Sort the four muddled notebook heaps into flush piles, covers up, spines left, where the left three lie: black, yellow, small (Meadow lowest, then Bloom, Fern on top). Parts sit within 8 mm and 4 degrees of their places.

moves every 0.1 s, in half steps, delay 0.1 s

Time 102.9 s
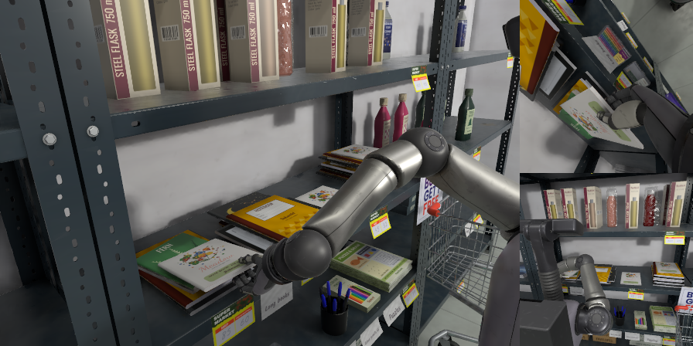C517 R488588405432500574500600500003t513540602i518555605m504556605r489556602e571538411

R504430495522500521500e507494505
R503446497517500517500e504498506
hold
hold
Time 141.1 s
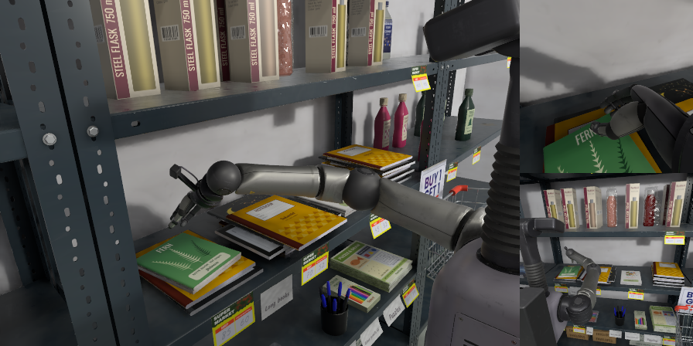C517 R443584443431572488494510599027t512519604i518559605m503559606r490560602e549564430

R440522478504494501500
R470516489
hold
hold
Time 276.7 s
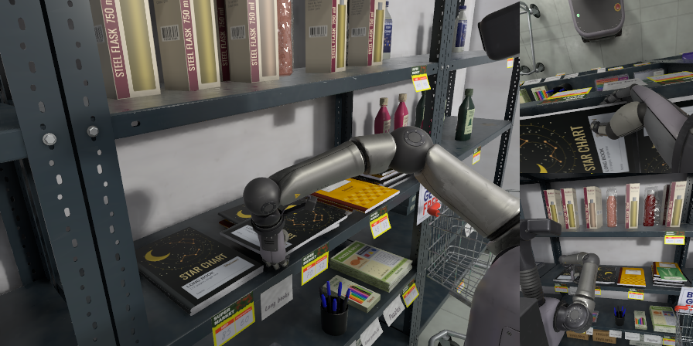C517 R510596431526544586488590458027t513519604i518560605m503559605r490560602e568539419

R494474481590500476500
R496478483575500481500t500504500r500495500
R498484489547500488500
Rt500504500r500495500
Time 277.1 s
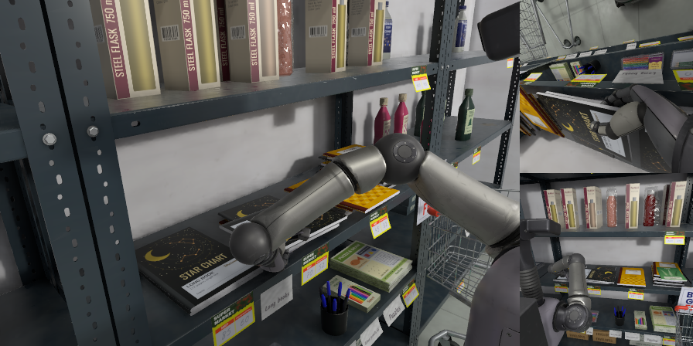C517 R509591429528493596502600506028t513520604i518560606m503560605r490559602e558539403

Rt500504500r500500499
Rt500504500
hold
Rt500504500
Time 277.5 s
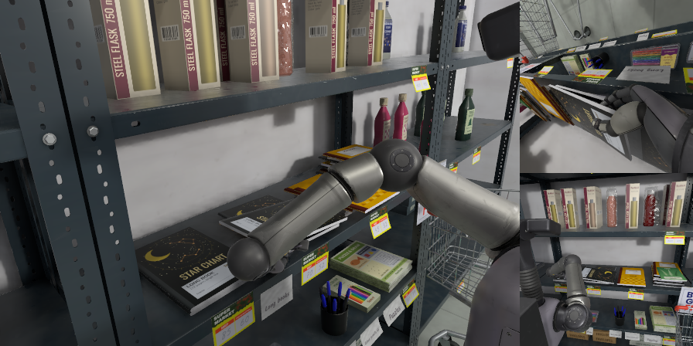C517 R508590428528483594505599516022t513525604i518560606m503560605r489558602e556540400

hold
Rt500504500r500501500
Rt500504500
hold
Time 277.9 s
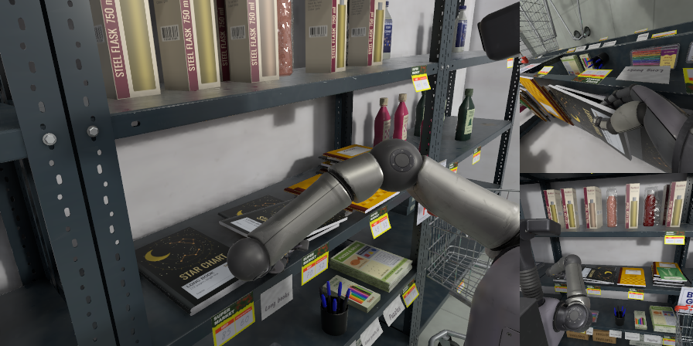C517 R508590428528484595505599516019t513529604i518560606m503560605r489558602e556540400

Rt499503500
Rt499504500
hold
Rt500504500
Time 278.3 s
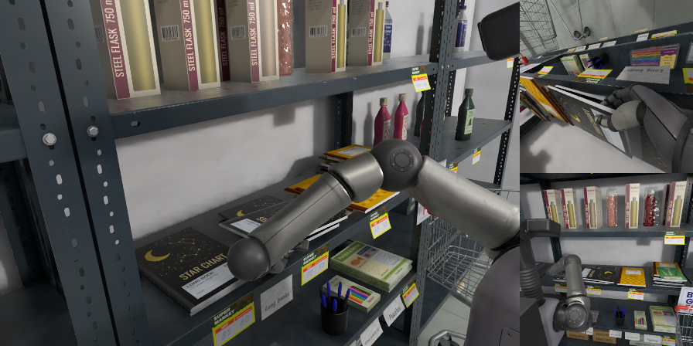C517 R508590428528484595505599516015t513532604i518561606m503560605r489559602e556540400

Rt501506497i500494499m500497499
Rt503518491i499487497m500494498r500498500
Rt504527483i499481494m500490497r500496499
Rt504527482i499480493m500490497r500495499
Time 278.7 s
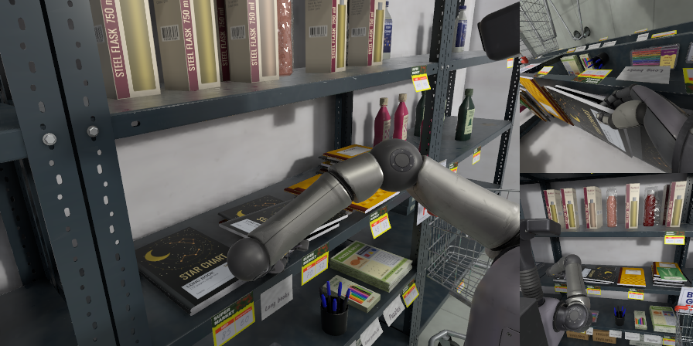C517 R508590428528484595505599516006t513540602i518558605m503558605r489559602e556540400

Rm501490497
Rt504525483i500480493
hold
Rr501497499
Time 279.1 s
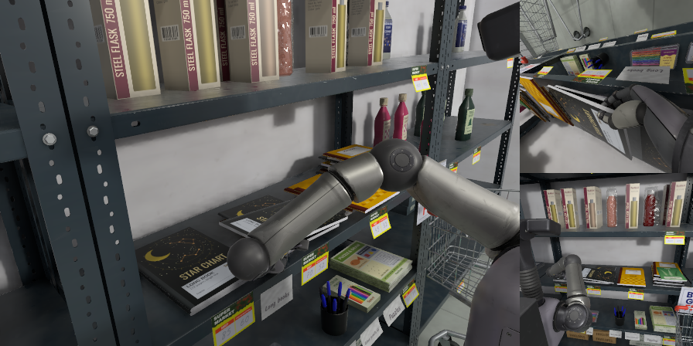C517 R508590428528484595505599515004t513541602i517557605m504557604r489556601e556540400

hold
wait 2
R503494499503500499500
R501476498507500498500
R501454498512498496500
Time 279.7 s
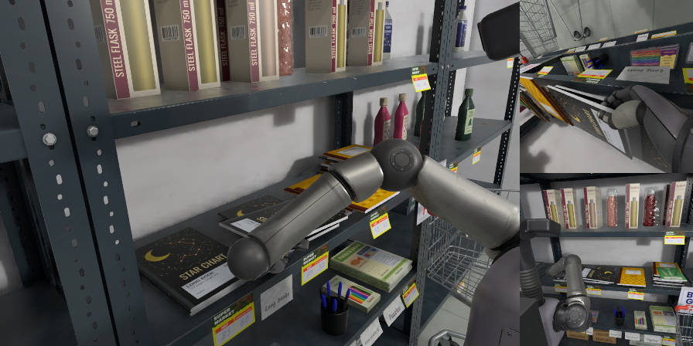C517 R509590428528484595505599516004t514541602i518557605m504557604r490556601e556540400

R500436496517498496500
R501432496519500494500e508484490
R501448496e504492495
Re502498501
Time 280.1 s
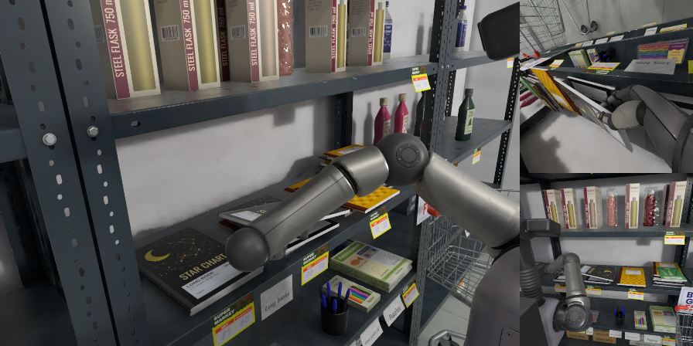C517 R508580427527475593508597524005t513539603i518556605m504557604r490556601e557537398

R501488498506500500500
Rt504528482i499483494r500498500
hold
R500496500503498499500
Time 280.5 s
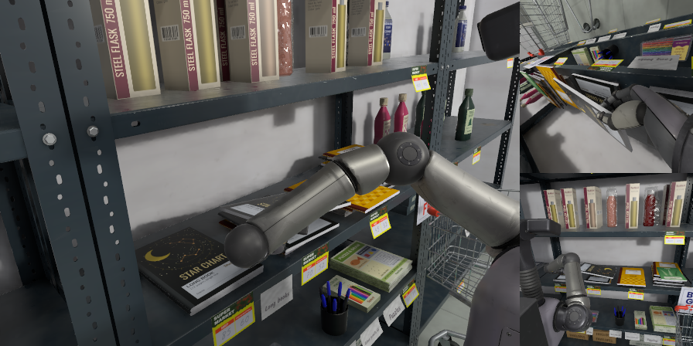C517 R508577427527473592508596526005t513539603i517556605m504557604r490556601e557537398

R489480507500486500500
R478462513495472502500
R466442517489456502500
R461434518487446501500
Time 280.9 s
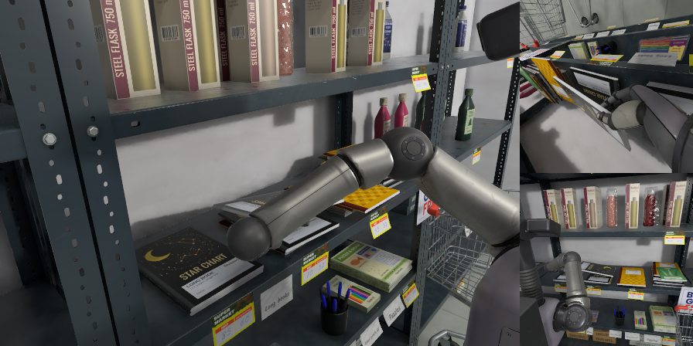C517 R506574429518476595505597524005t513539603i517556605m504557604r490556602e559535398

R463438514487436500500
R469450508492432499500
R482468497496424499500
R492482486500418500500
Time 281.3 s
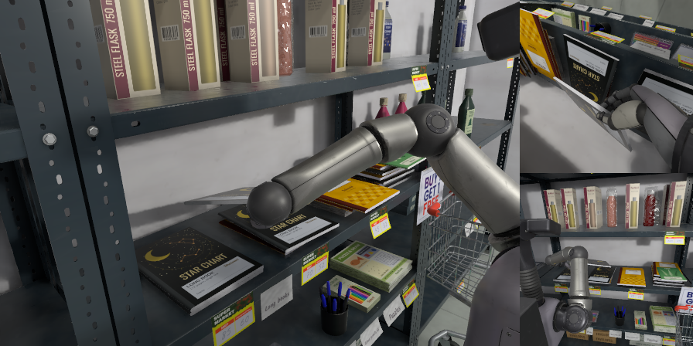C517 R498565432481484597498599516005t513539603i517556605m504557604r490556602e569527404

R501492479500414500500
R506498472502414501500
R516508463504418501500
R526518454506420507500
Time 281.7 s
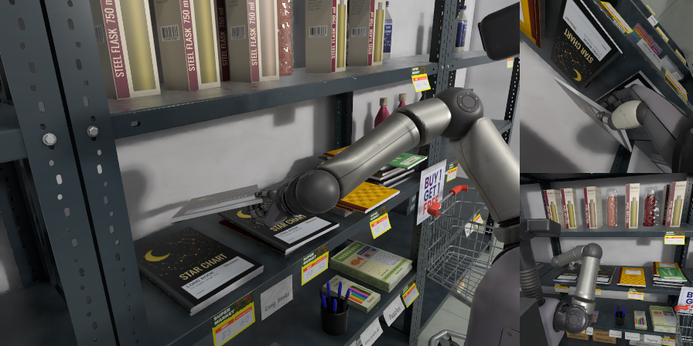C517 R496564428437485576491599512006t513539603i517556605m504557604r490556602e586522414

R536534445508426512500
R543550441510430514500
R540562445509444516500i500483494r500497499
R532568454506458513500
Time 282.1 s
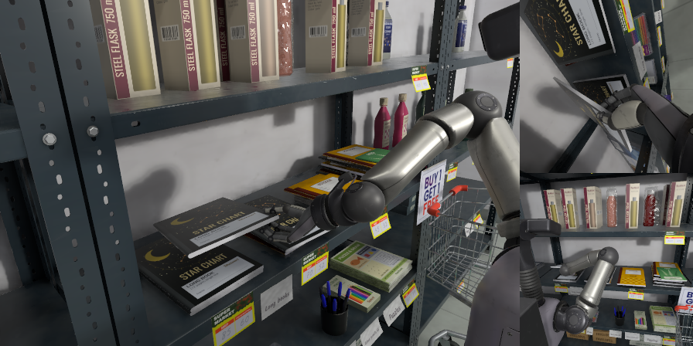C517 R502570418411478541480598510006t513539603i517556605m504557604r490556602e601525425

R518576470503476503500
R506582485498488493500
R500582496496496488500
R498570499494500487500
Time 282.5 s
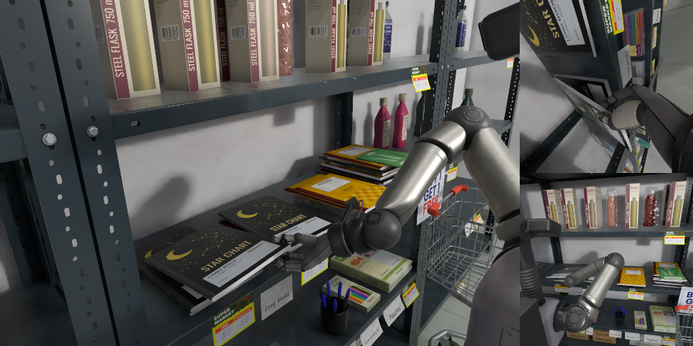C517 R505584413406478527479598507005t513539603i517556604m504557604r490556601e602534433

R498546499
R499522497498500495500t503521488i500487496m500494498
Rt501507497i500495499m500498499r500499500
Rt500499500i500501500m500501500r500501500
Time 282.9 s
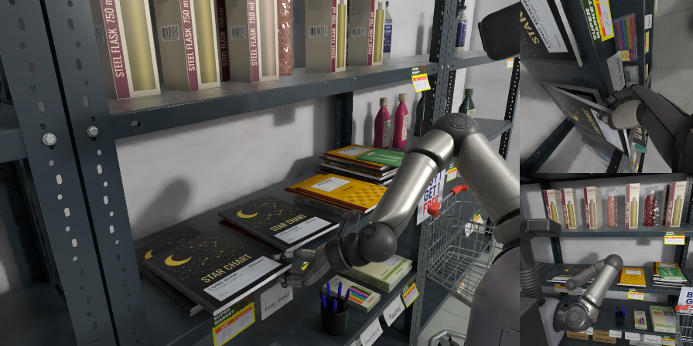C517 R504592413405483528484599505004t513540602i517556605m504556604r490556601e598537435

Rt500497500i500502500m500502500r500502500
Rt500496500i500503500m500503500r500504500
Rt500496500i500504500m500504500r500504500
Rt499486501i500506500m500506500r500506500
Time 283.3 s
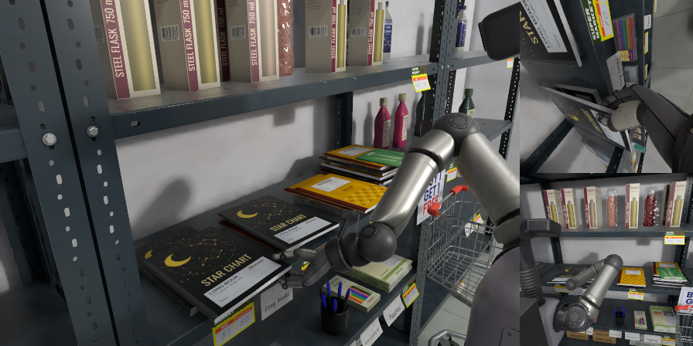C517 R504592413405484528484599505011t513536603i518559605m504560605r490560602e598537435

Rt499486501m500506500r500505500
Rt500488501i500502500m499505500r500504500
Rt500493501
Rm500500501
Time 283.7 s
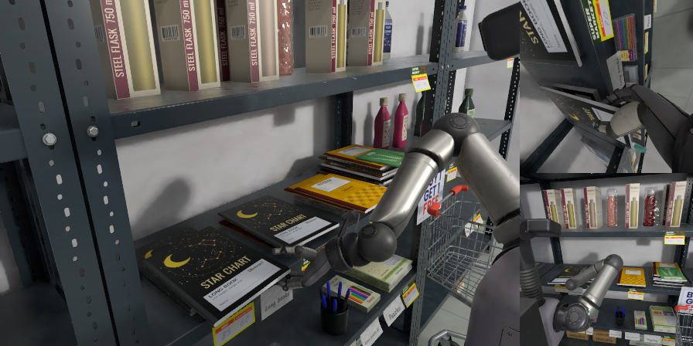C517 R504592413405484528484599505030t512523604i518565605m504566605r490566602e598537435

Rm500498501r500499500
Rm500496500
Ri500499501m500496500r500498500
Rm500496500
Rm500496499
Rm500496499r500498500
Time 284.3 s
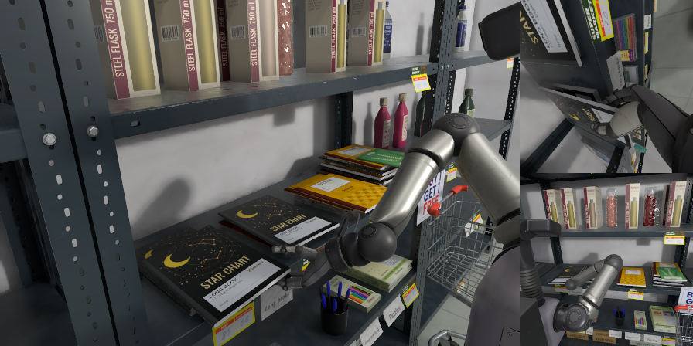C517 R504592413405484528484599505032t512520604i518564606m503565606r490566602e598537435

Ri500498499m500496499r500499500
Ri500496499
Ri500496499
Ri500497500r500499500
Ri500497500r500497500
Rr500495500
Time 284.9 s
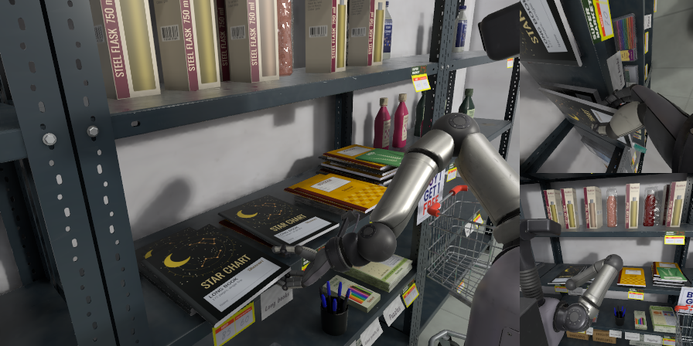C517 R504592413405484528484599505029t512520604i518561605m503562605r490564602e598537435

hold
R501500498499500497500i500498500
R498502499496500488500
R496506500493500474500m500501500r500498500
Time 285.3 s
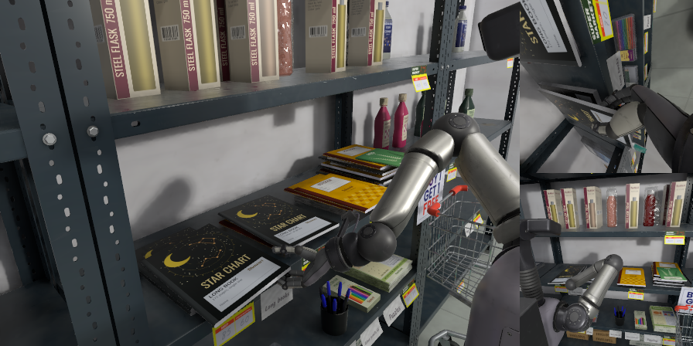C517 R504592413405485528485599504028t512520604i518559605m503561605r490561602e598537435

R493510502488502457500r500497500
R491512501485502443500e489434438
R487510501483502436500m500499500e479458454
R482510502480500433500m500497500e468494484
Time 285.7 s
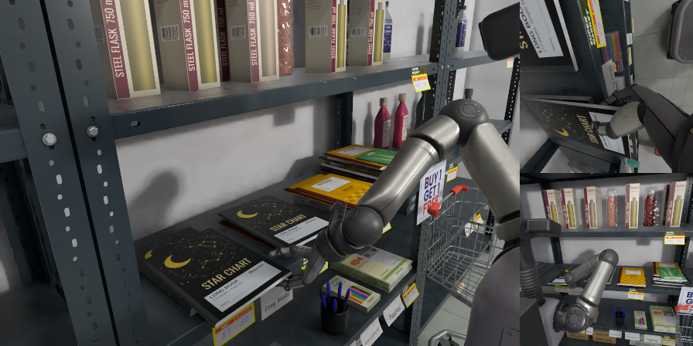C517 R504595414405506529506600499028t512520604i518559605m503562605r489560602e597529428

R485514501480500435500e458520504
R488514498481498444500
R498512493486498458500
R514506490491498478500
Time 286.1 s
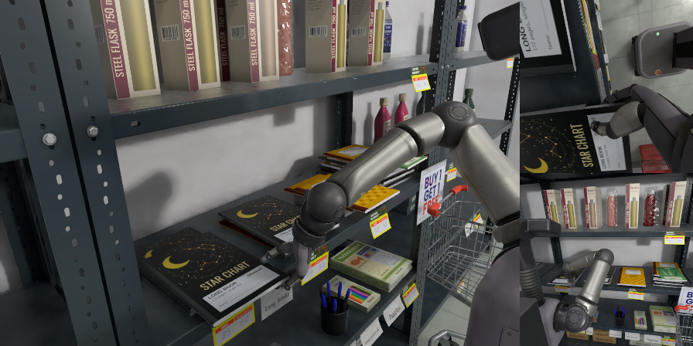C517 R501598414414544527542590488026t513520604i518559605m503559605r490559602e591530427

R532502489i500501500r500501500
R551500485
R558498483
R556498482
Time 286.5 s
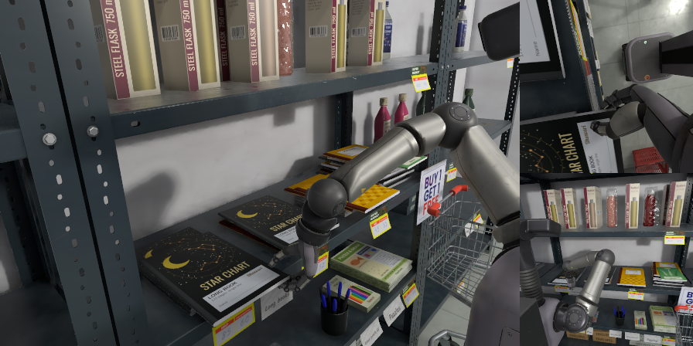C517 R507599412419553524551585485026t513520604i518559605m503559605r490559602e592531427

R542500486
R524500492
hold
hold
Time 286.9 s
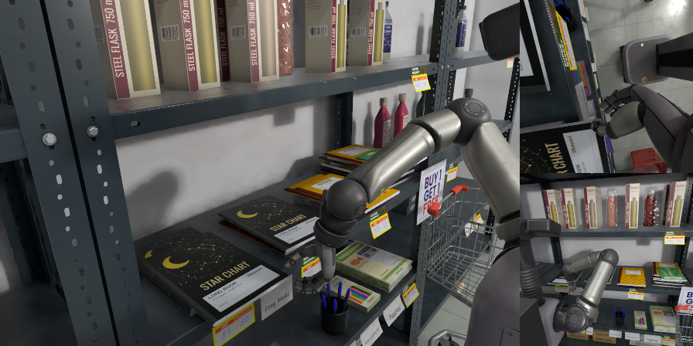C517 R513599410419553524551585485026t513520604i518559605m503559605r490559602e598529428

hold
R503484480499504497500
R501472462498508493500
R485470448498514489500
R462482443495518485500
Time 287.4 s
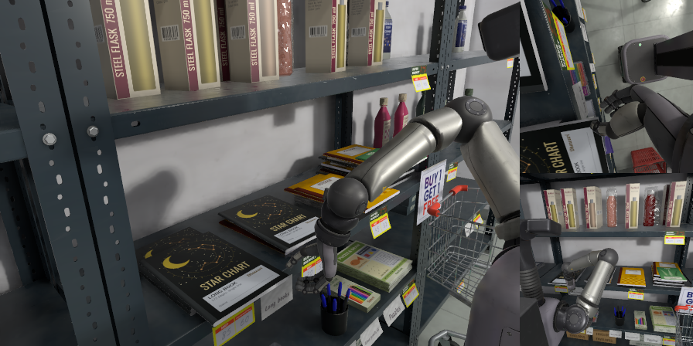C517 R514597408420554525552584483026t513520604i518559605m503559605r490559602e598528427

R440492439492524482500
R428498437491526479500
R417498443491528478500
R412498454491526479500
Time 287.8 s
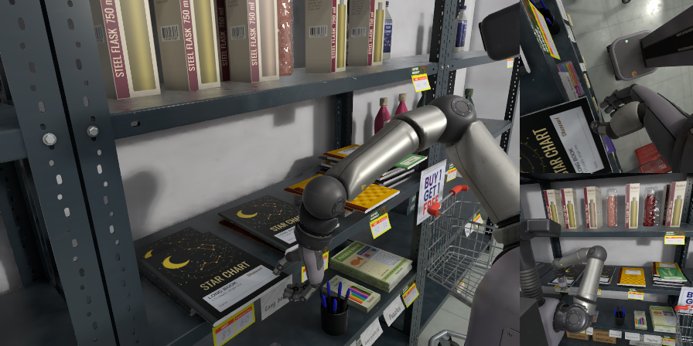C517 R508595400428562532556579475026t513520604i518559605m503559605r490559602e584526419

R425498485492518486500
R443498511
R456498533
R459498540
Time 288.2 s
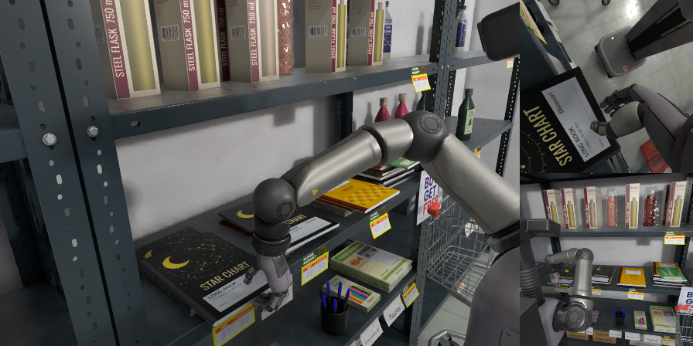C517 R493595394441571537561570463027t513520604i518560605m503559605r490559602e569532411

R459500542
R459500542i500499500
R464500540
R468500533
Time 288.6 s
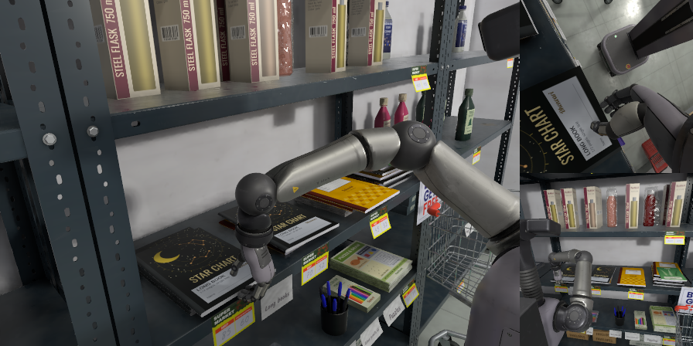C517 R486595401441571537561570462027t513520604i518560605m503559605r490559602e566536412

R476498525i500499500
R483498517
Ri500499500
hold
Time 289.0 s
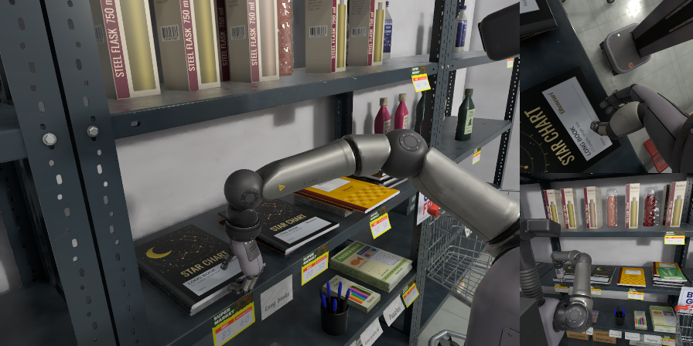C517 R481595406440571537561570462027t513520604i518560605m503559605r490559602e563539412

R507494494i500498500
R512486485503502503500
R518464470512512519500
R518444458525524537500i500501500
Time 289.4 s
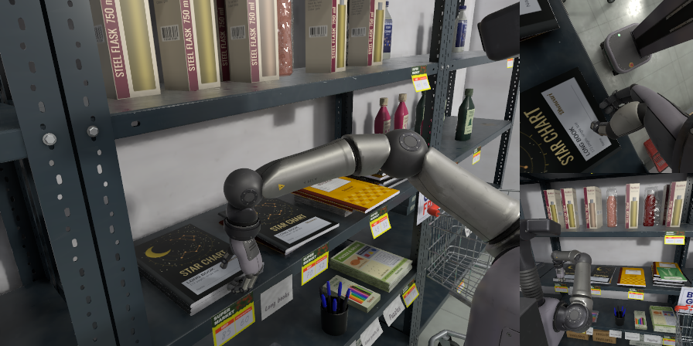C517 R482595406440571538560571463026t513520604i518558605m503559605r490559602e563539412

R516430451539532551500
R512432451544536555500e541414402
R507454464532526540500e525442415
hold
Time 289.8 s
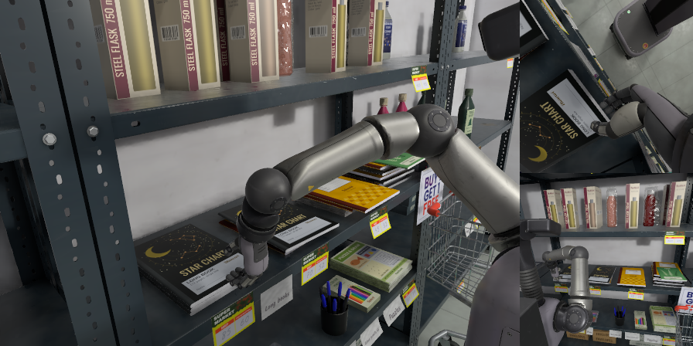C517 R484584400433545559534589471026t513520604i518559606m503559605r490559602e570525402

hold
hold
R500498500500500500500
R501498498 B500499500
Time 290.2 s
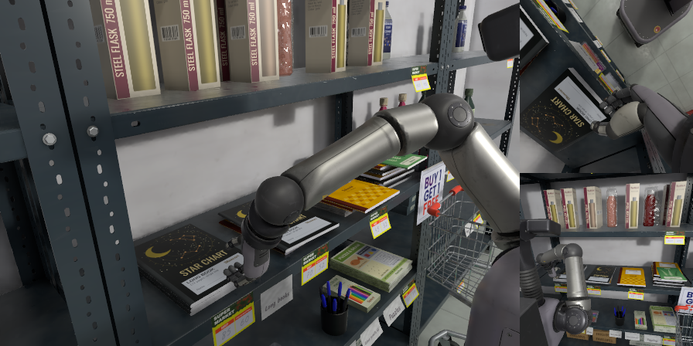C517 R484581398434535566524594475026t513520604i518559606m503559605r490559602e572522396

B502492500
B506479500
B510465501
B512453501
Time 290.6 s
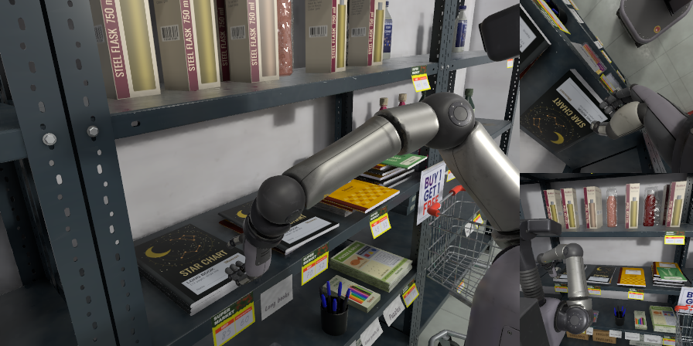C517 R486580400434534567525594476026t513520604i518559606m503559605r490559602e574522399

B514444500
B515441500
B515443501
B514448501
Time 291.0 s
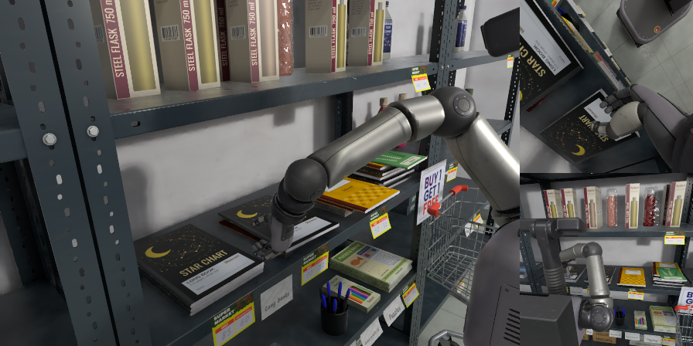C517 R496580417434534566524594475026t513520604i518559606m503559605r490559602e585522419

B511458500
B508471500
B504485500
hold
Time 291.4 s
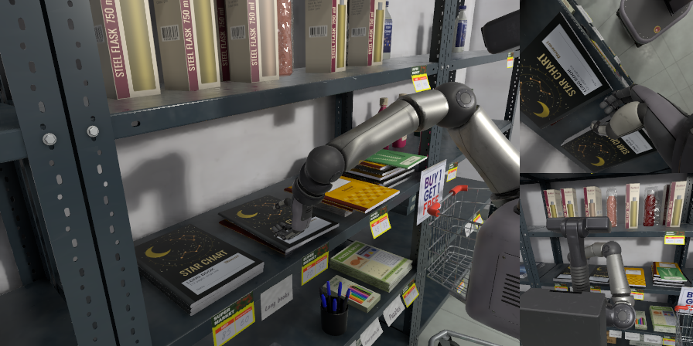C517 R508580438433535566524594475026t513520604i518559606m503559605r490559602e595522435

hold
hold
hold
hold
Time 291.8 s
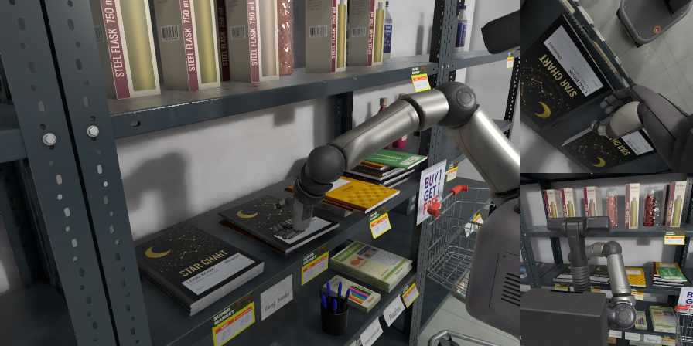C517 R508581437433535566525594476026t513520604i518559606m503559605r490559602e595522436

hold
hold
R488502526507486486500
R476504553518470470500
